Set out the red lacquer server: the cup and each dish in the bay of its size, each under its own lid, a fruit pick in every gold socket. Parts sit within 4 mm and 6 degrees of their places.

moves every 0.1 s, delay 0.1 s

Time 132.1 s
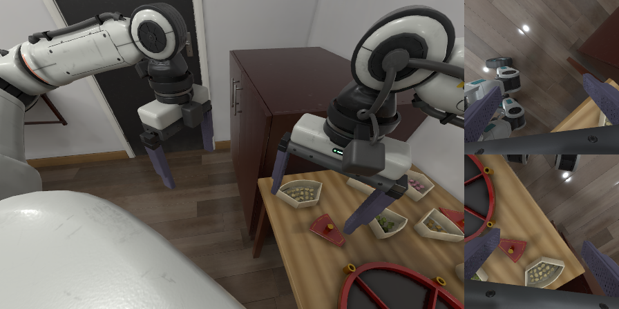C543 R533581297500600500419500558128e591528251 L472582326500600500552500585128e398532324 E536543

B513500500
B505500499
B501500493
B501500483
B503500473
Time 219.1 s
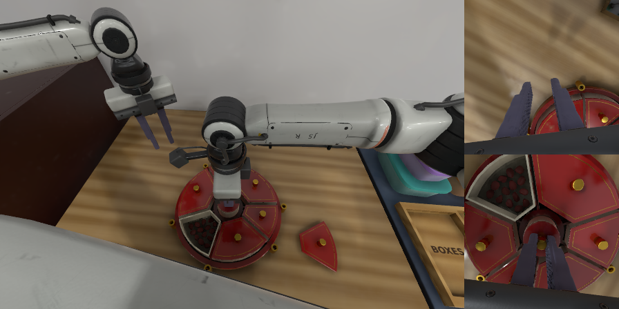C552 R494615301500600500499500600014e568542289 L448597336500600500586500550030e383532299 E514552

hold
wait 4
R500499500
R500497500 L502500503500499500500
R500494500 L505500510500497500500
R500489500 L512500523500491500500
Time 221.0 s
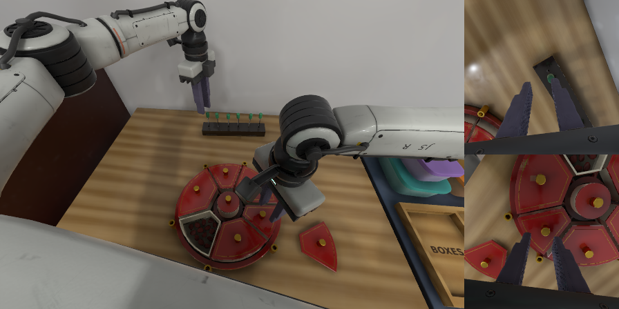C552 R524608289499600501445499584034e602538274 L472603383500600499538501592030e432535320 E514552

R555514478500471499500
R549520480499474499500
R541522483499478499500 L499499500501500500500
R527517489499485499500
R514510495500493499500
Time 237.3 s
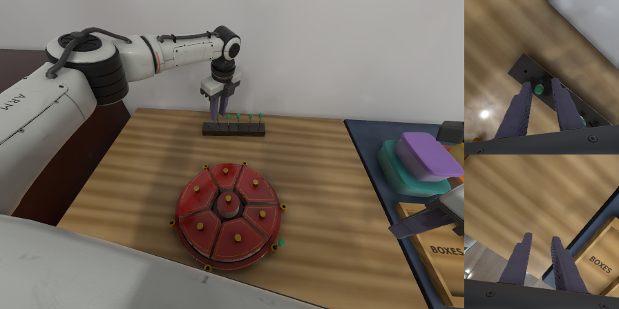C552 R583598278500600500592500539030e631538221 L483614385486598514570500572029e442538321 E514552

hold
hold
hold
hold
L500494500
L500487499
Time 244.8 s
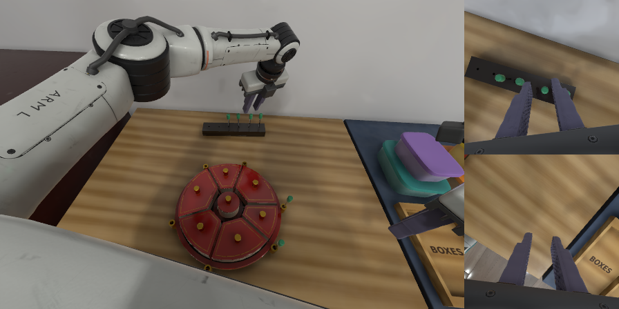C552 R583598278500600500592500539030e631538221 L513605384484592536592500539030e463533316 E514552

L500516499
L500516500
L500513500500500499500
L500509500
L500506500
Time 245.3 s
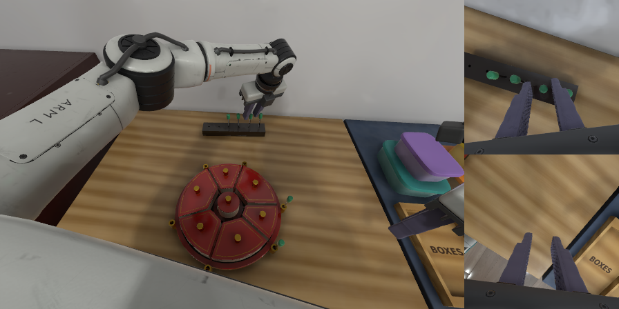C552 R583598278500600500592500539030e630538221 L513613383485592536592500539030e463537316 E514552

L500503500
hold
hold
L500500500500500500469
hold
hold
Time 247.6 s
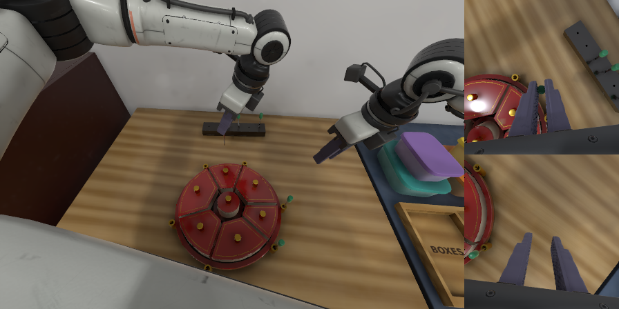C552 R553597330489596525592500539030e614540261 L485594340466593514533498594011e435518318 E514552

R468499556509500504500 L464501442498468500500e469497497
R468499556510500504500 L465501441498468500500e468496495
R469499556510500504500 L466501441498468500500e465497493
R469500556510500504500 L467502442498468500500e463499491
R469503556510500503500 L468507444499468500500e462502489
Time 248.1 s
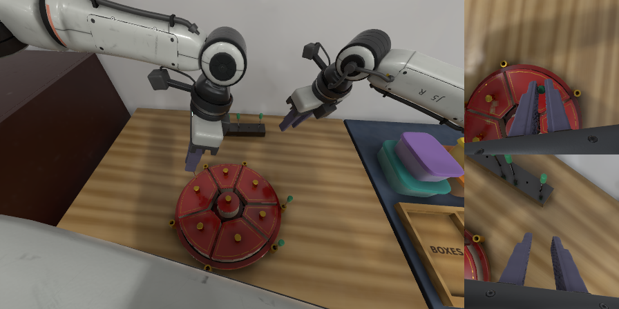C552 R535598361482590540592501540030e597543277 L466594308466594492475499597011e415517315 E514552

R470508555510500503500 L470513447499470500500
R474512548509500503500 L476519458498477500500
R479514539507500503500 L484522472498484500500
R487510526505500502500 L492518485499491500500
R494506513 L498510494
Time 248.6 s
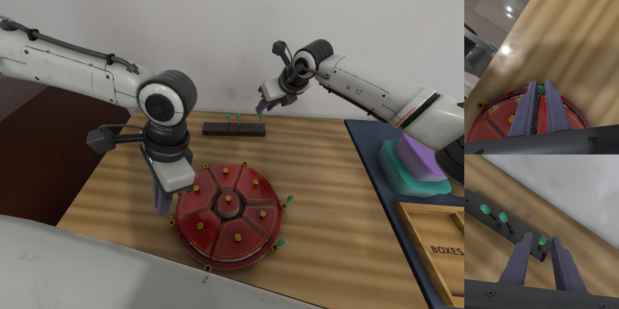C552 R522603383478584550592500540030e578548286 L455603289472594479441500581011e402522311 E514552

R499501506
R500500502
hold
R501500500501500500500 L500500500
hold
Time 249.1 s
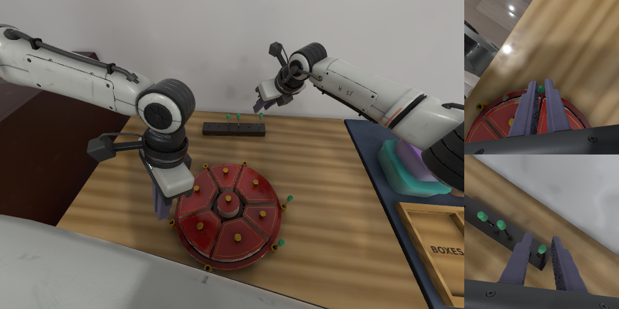C552 R522604385478583551592500540030e577548286 L455604288472594479441500581011e402522311 E514552

hold
R500503500 L500503501499500501500
R500507500 L501506501498500502500
R500513501500501500500 L501511501498500502500
R500516500 L501514501499500502500
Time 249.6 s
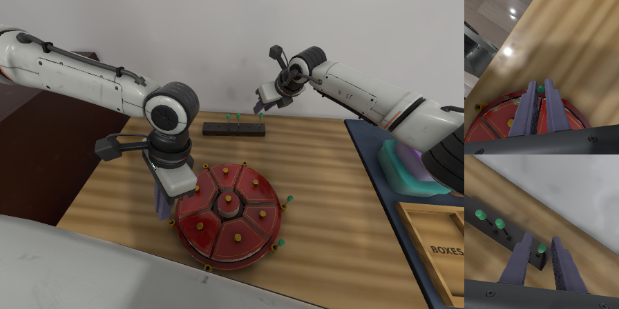C552 R522607385478583552592500539030e576550286 L455607289470592477441500581011e404524312 E514552

R500516500 L501514501
R500513500 L501512501500500500500
R500509500 L501509501
R500506500 L501506501
hold
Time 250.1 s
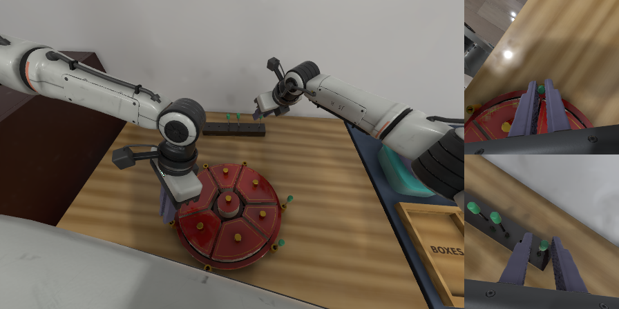C552 R522613385478583552592500539030e576553286 L456613289468592476441500580011e406527314 E514552

hold
R500500500500500500470 L500501500500500499516
hold
hold
hold
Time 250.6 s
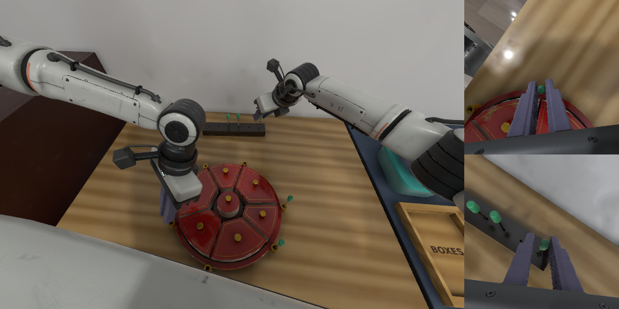C552 R522613385478583552592500539014e576553286 L456613289469592476441501580024e406527314 E514552

L500500500
hold
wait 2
R500492500 L500496500
R500483499500499501500 L500492500
R497469493500497501500 L500484500e499487497
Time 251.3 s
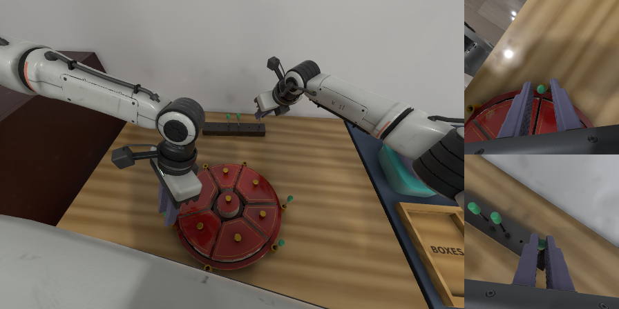C552 R522609385477582552592500540011e577552286 L456611289469592476441501580027e405527313 E514552

R494459484500493500500 L501479502e499486497
R488458469500486500500 L504482509501501499500
R482466455500480500500 L508489520503502497503
R478481444500476500500 L513495536504502495500
R476492439499474500500 L518499549505503493500
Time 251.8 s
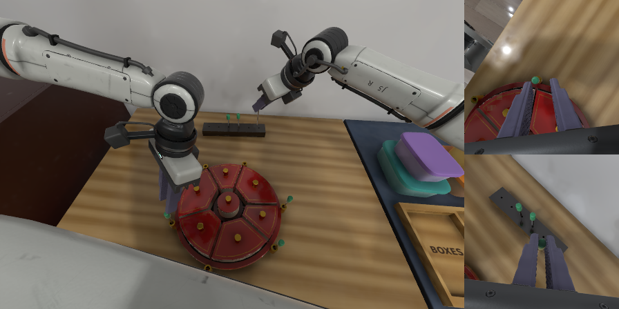C552 R514591365464582545577499564011e590545281 L459604299473594481442500582027e404522312 E514552

R476500437499473501500 L521501556506504492500e505500502
R476501436499472501500e518506488 L523501559506504491500e507499503
R477501435499472501500e514503490 L524501561507504491500
R477501435499472500500e510505492 L523501561507505491500
R477502435499472500500 L523501561507505490500
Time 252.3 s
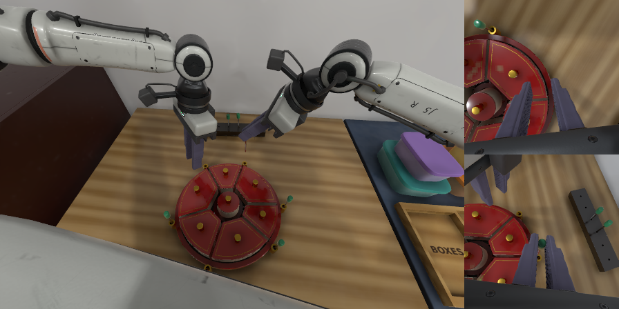C552 R503590334447581524540499592011e599547275 L471604328486599491448501585030e408523314 E514552

R478502435498472501500 L523501560507504490500
R478501435498473501500 L524501560507504490500
R479500435499473501500 L525500560506504490500e520509507
R479501434499472500500 L524500560506504490500e524508507
R480503435499472500500 L523500559507504490500e526510507
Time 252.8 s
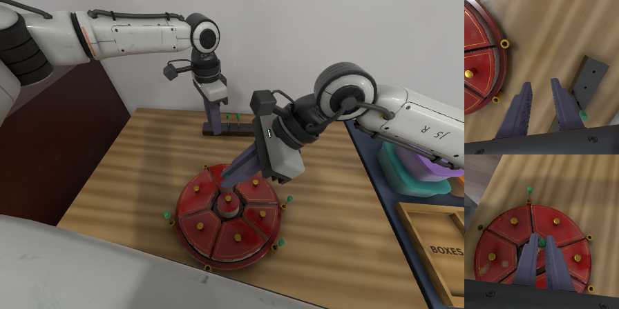C552 R490591294442581491484499599011e598551275 L485604364506600502456501590030e420529318 E514552

R480510436499473501500 L521500552506504491500e526511505
R481517439499474501500 L517500543505503493500
R485524449499478500500 L512500528504502495500
R490527462499484500500 L506501514
R494521477499491501500 L503500506
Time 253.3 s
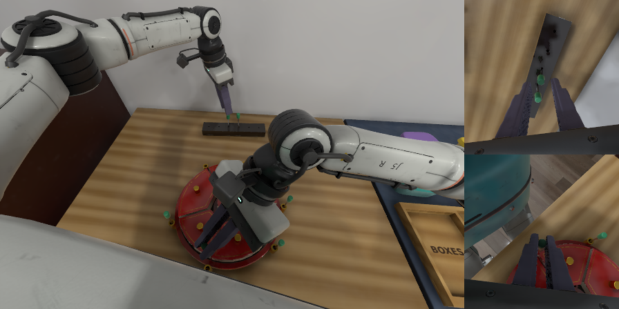C552 R481601265451581466443500582011e588559279 L492604383518598507460500592030e433533320 E514552

R498512490500496501500 L501500501501500499500
hold
R499501500
L501501500
hold
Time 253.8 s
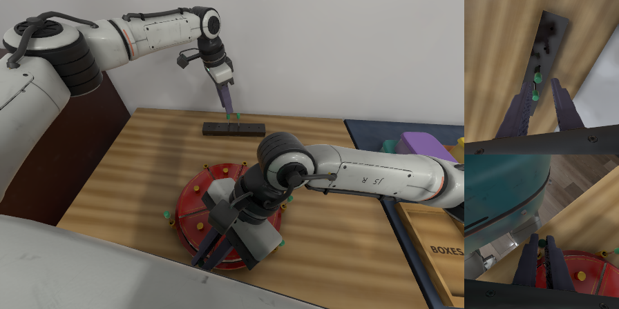C552 R480604262452580465440500580011e587562279 L492604384519598508460500592030e432534320 E514552

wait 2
R501501501 L500501500
R501503501499500501500 L501503500
R502506501499500502500 L501507500
R502509501499500502500 L500511500
R501511501 L500513500
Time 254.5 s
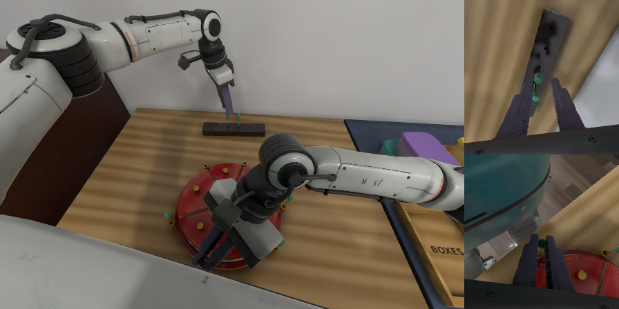C552 R481606263450579464441499580011e588564277 L493606384519598508460500592030e432535321 E514552

R501513501 L500513500
R501512501 L500512500
R501510501 L500510500
R501506501 L500507500
R501504501500500500500 L500505500
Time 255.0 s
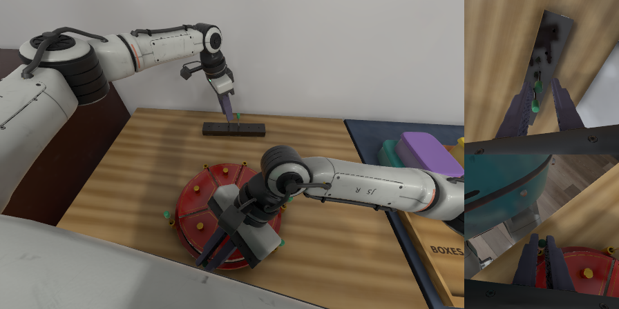C552 R481612263450578463441500580011e589567276 L493612383519598508460500592030e432538321 E514552

hold
hold
hold
R501501501501500499516 L500500500500500500470
hold
hold
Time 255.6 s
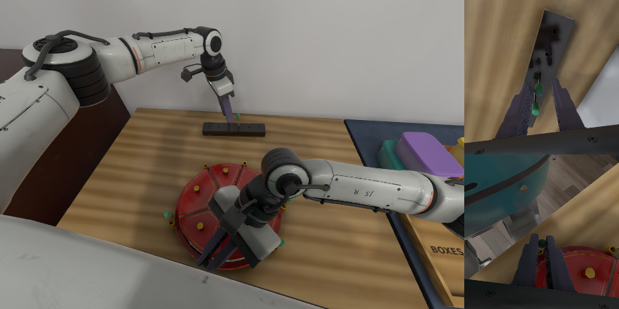C552 R481613263449578463441500580011e589567275 L493613383519598508460500592030e433539321 E514552

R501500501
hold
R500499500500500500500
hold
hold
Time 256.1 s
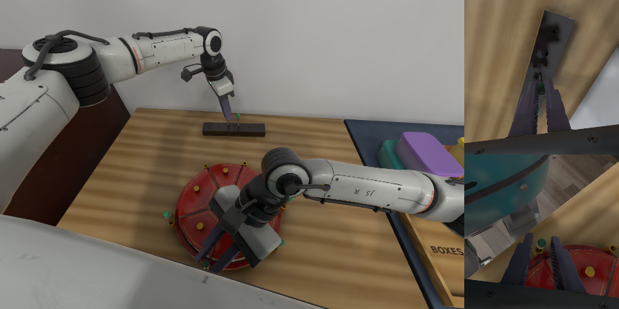C552 R482613263450578463441500580027e589567276 L493613383519598508460500592011e433539321 E514552

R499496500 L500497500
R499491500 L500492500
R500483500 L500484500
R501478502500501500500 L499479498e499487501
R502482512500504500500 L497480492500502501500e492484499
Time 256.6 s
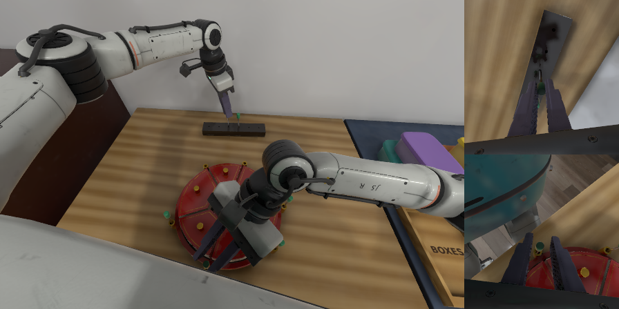C552 R481607263450578463441500581027e589565276 L493609383519598508460500592012e432537321 E514552

R503489526500509500503 L494487484500505501500
R505495542499514501500 L489494471499509500500
R507498556499518501500 L484498458499513501500
R508500563500521501500 L481500450499515501500
R509500566500522501500e508494497 L480500445498516501500e459495487
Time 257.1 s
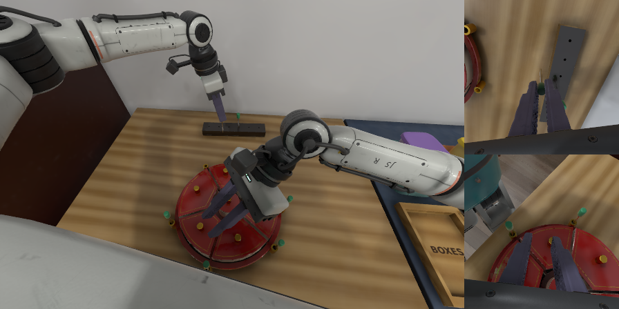C552 R484603285441577476462500593030e593562275 L487604368518598506476499597011e418531318 E514552

R509500567500522501500 L480500444498517502500e463495485
R510500567501523501500 L480501446498517502500e468497485
R510500567501523501500 L482502453498514501500
R510499568501522501500 L486501462499511501500
R510500567501522502500 L491501476499508501500
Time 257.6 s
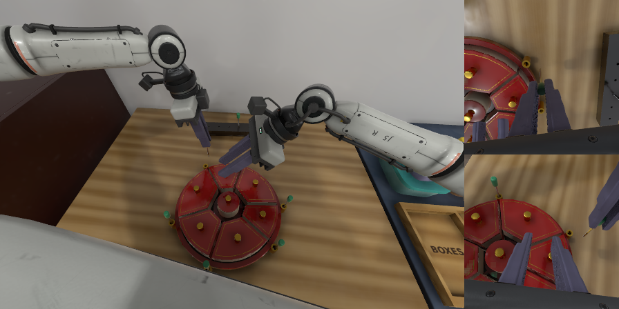C552 R490602322435576503504500600030e594559276 L476604340517599500504499600011e398530310 E514552

R511500567501523501500 L495501489
R511499568501523501500 L499501496499501500500
R511499568501522501500 L500500499
R512501567502523501500
R512501565502523501500
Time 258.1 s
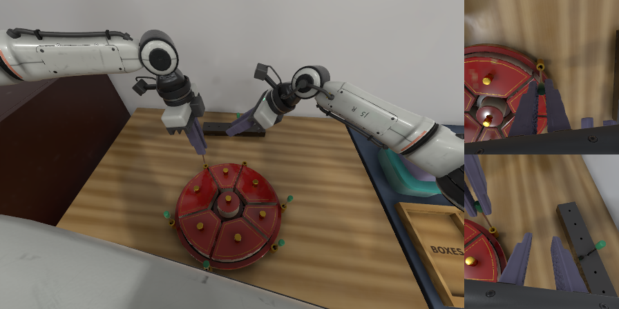C552 R497602363441574532549501587030e583557282 L475604335516599498509500600011e394530308 E514552

R510501558502520500500
R509501549502516500500
R506501532501511500500
R502500516501506500500
R500500507
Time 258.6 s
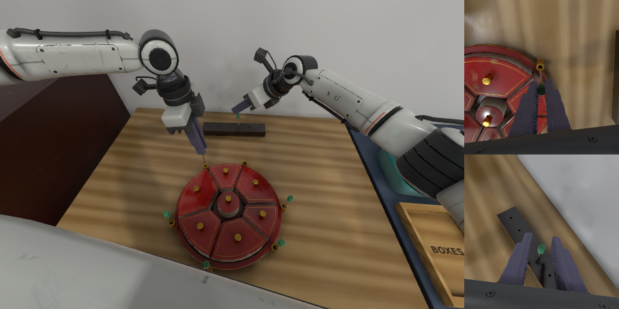C552 R501603384450574546569501573030e571554287 L475604335516599498509500600011e394530308 E514552

hold
hold
hold
hold
hold
R500502499 L500502500500500501500
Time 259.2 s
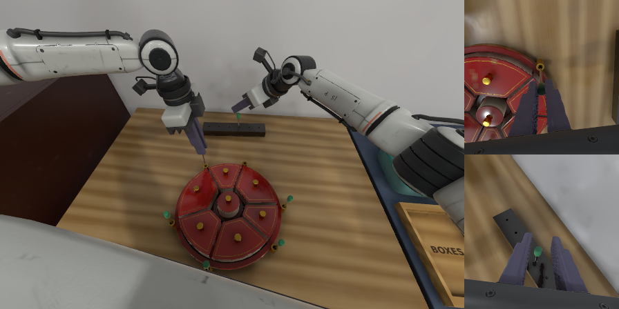C552 R501603386451573547570500572030e570554287 L475604335516599498509500600011e394530308 E514552

R499504499 L501503499500500502500
R499507500 L502506499501500502500
R499510500 L502510500501500502500
R499512500 L501512499500500502500
R500513500 L501513500
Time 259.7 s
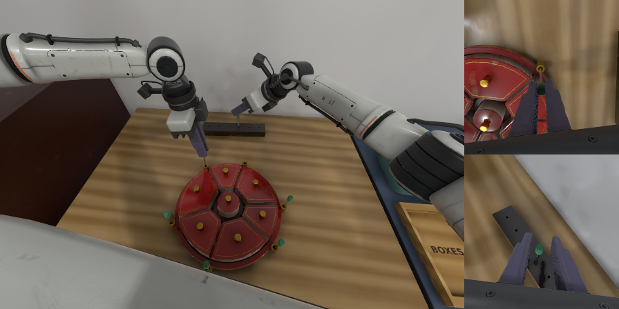C552 R501607385451573547570500572030e569556287 L475608335512599499509500600011e397531310 E514552

R500513500 L501512500
R500511500 L500510500
R500507500 L500506500
R500504500 L500503500
R500502500
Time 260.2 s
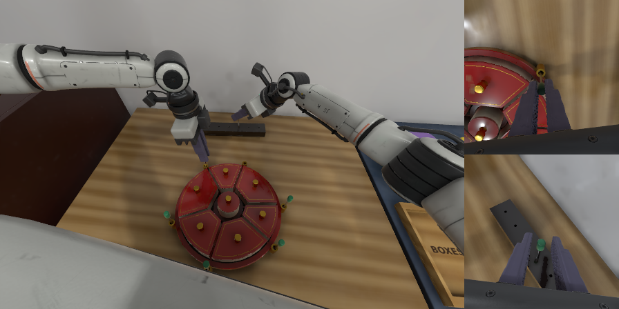C552 R501612385451573547570500572030e568558287 L475613335512599499509500600011e398533310 E514552

L500501500
hold
R500500500500501500470 L500501500500500500516
hold
hold
hold
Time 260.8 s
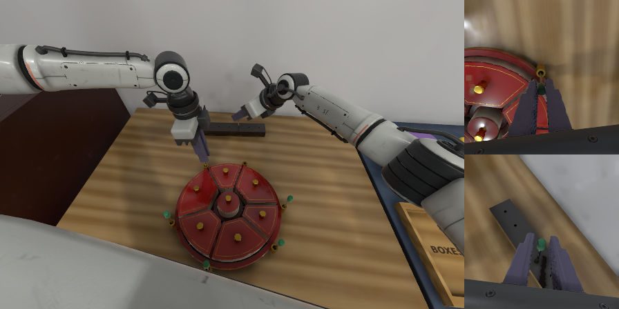C552 R501613385451573548570500571012e568559287 L475613335512599499509500600027e398533310 E514552

hold
hold
hold
hold
R500497500 L500493500
R500491500 L499485500e500490499
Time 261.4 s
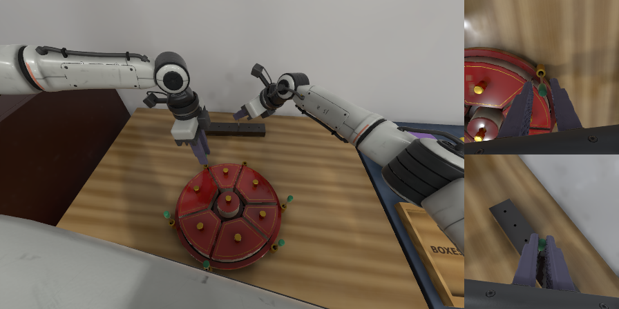C552 R501613385451573548570500571011e568558286 L475613335512599499509500600027e398533310 E514552

R500483499 L495472500500500501500
R501478497 L487464500500500502500
R501481487 L471472501500500504500
R502489475501499501500 L456485502500500506540
R503495461 L452494502500500506540
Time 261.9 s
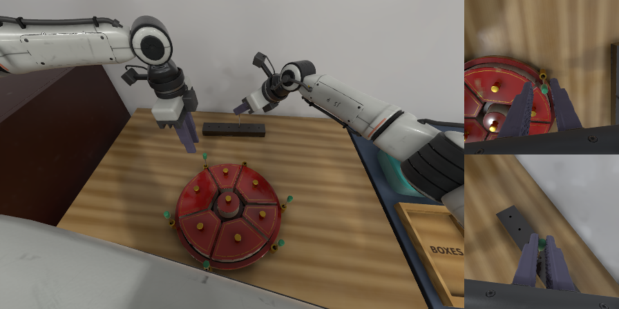C552 R502604380451573549570499571011e577555285 L463598335507600500509500600027e390528304 E514552

R504499448 L454499501500500506540e479499482
R505501440500500502500 L466500501500500505540
R505502438501500502500 L481500501500500503540
R504502443 L493500501
R504502452500499501500 L498500500
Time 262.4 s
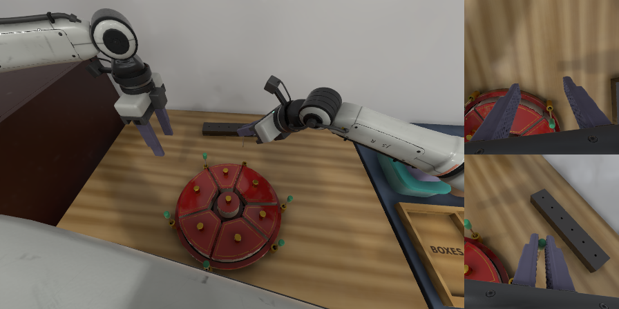C552 R504603352450570551571499571011e597557275 L448598336501600500509500600073e383528298 E514552

R502502468
R501501483
R500501493
hold
hold
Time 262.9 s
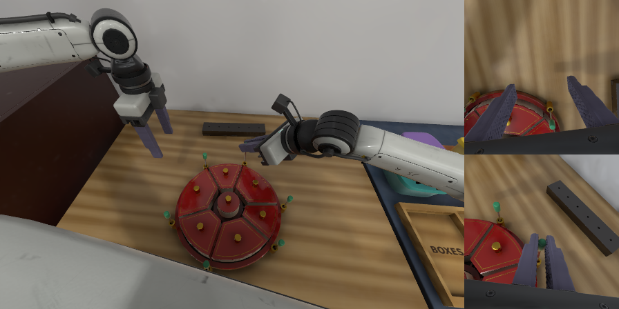C552 R505604339449570550570499571011e604559268 L448598336500600500509500600080e383528298 E514552

hold
R501503500501500501500
R501506500502500502500
R502511499502500503500
R502514499502500502500e503507494
R501514500
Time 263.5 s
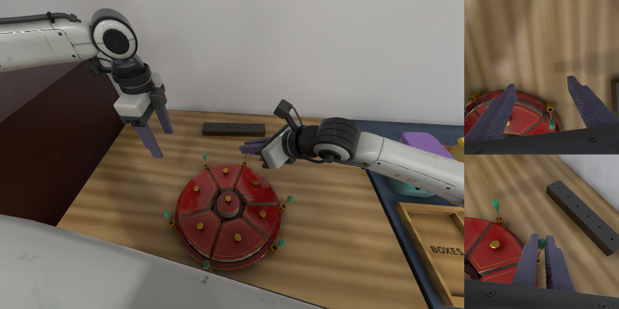C552 R506607339447567552570500571011e606562265 L448598336500600500509500600080e383528298 E514552

R501513500
R501510499
R501506499500500500516
hold
hold
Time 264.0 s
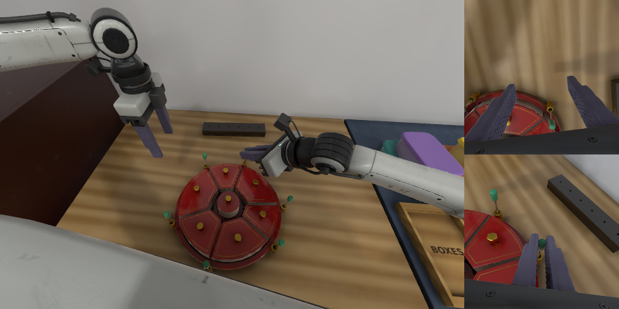C552 R506612339446566553570500572011e606565264 L448598336500600500509500600080e383528298 E514552

R501501500
hold
hold
R499499500
hold
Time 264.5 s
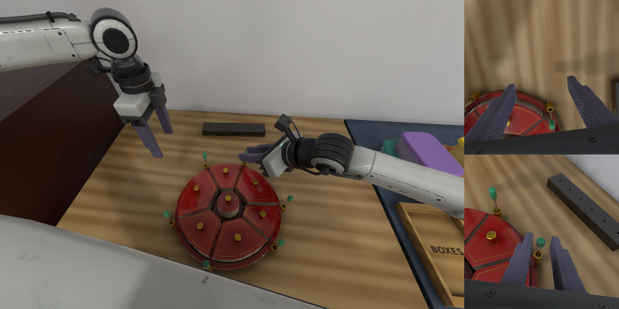C552 R506612339447566553570500571027e606564264 L448598336500600500509500600080e383528298 E514552

R499498500
R500494500
R500487500
R503474499499500499500
R507464497498500498500
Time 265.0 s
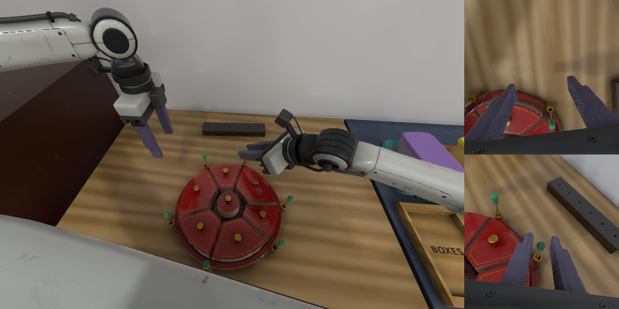C552 R506606339447567552570499571027e606561265 L448598336500600500509500600080e383528298 E514552

R518469491496500496500
R531480485493500494540e516472491
R543491480491500491540
R552500476489500489540
R556503474488500488538
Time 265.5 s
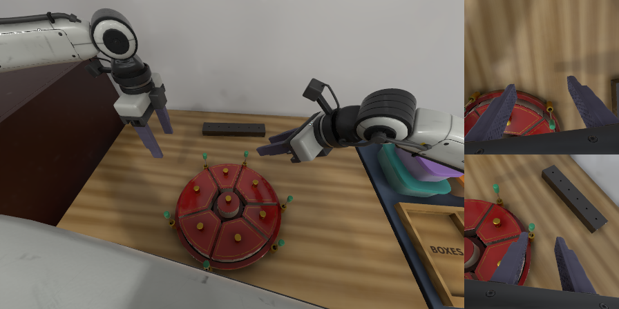C552 R525596330458580543570499571064e616548258 L448598336500600500509500600080e383528298 E514552

R557503473488500488500
R557504473487500488500
R558504473487500487500
R558503473487500487500e511486480
R558502473487500488500
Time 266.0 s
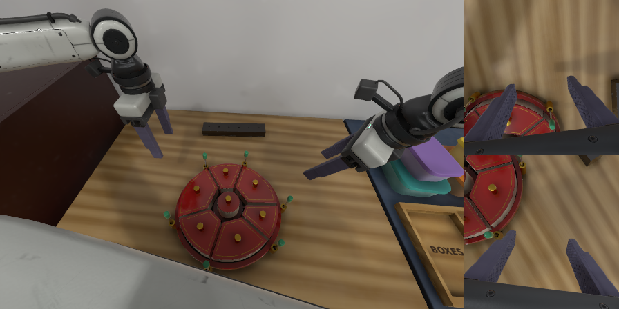C552 R557598315478595523570500571080e624541245 L448598336500600500509500600080e383528298 E514552

R558502473487500488500
R557503473488500488500
R550502477489500489500
R540501482491500491500 L500500500
R525501488494500493500
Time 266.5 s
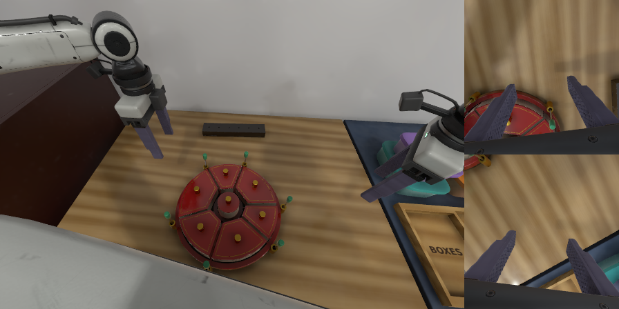C552 R583599302495600504570501571080e627539237 L448599336500600500509500600080e383528298 E514552

R513501494497500496500
R505501498
hold
R501500500
hold
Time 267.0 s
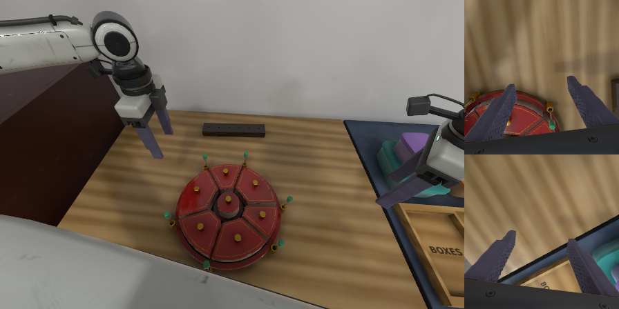C552 R588599300500600500570500571080e627538236 L448599336500600500509500600080e383528298 E514552

R500500500
hold
hold
hold
hold
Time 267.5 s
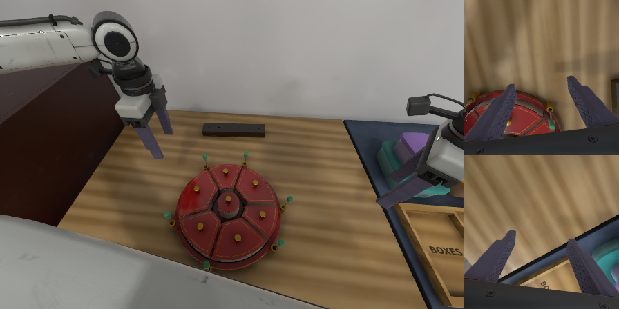C552 R588599300500600500570500571080e627538236 L448599336500600500509500600080e383528298 E514552

done
